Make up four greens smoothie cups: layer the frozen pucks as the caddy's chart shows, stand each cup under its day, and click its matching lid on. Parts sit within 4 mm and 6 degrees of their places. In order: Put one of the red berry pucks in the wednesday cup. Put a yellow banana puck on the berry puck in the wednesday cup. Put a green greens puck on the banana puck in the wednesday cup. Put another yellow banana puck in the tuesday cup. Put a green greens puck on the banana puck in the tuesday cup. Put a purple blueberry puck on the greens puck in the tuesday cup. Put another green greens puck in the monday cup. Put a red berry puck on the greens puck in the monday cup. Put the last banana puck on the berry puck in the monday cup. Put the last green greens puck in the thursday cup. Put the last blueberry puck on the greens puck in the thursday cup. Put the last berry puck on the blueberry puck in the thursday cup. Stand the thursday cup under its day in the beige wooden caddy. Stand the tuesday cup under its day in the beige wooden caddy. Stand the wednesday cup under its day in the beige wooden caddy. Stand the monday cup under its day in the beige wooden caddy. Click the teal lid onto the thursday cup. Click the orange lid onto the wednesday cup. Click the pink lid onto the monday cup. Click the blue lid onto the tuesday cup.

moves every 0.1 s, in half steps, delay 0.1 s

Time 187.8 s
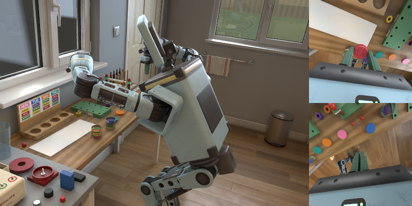C523 R502647726500600500560500580003e576612736 L411653624501600500534500594041e430610551

B515477442
B517474434
B518472428
B519470424
B520469421
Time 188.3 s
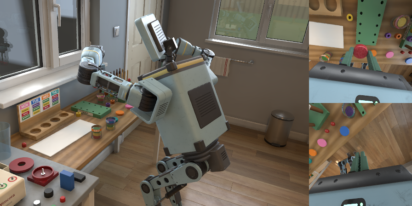C523 R537647752500600500578500563003e611612744 L423654675501600500556500583041e424610600

B520469421
B519469422
B519470424
B518472428
B516475434
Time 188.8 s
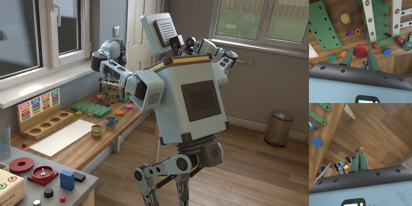C523 R579647769500600500591500541003e644612742 L449653724500600500576500565041e429610646

B515478442
B513481451
B510485461
B507489471
B505494483
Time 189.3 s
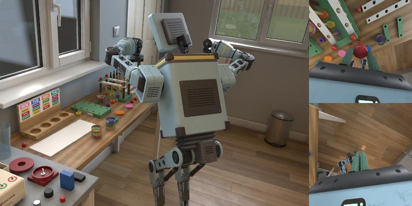C523 R611647775500600500597500523003e672612735 L476654755500600499587500550041e442610685

hold
hold
hold
hold
hold
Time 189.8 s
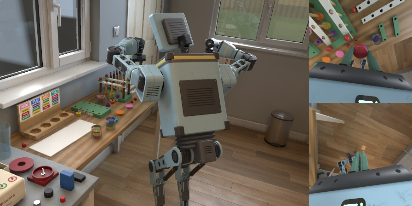C523 R614647774500600500598500521003e676612733 L478653757500600500588500548041e444610690

hold
hold
L508512506
L519524512500502500500
L530540519500504500500
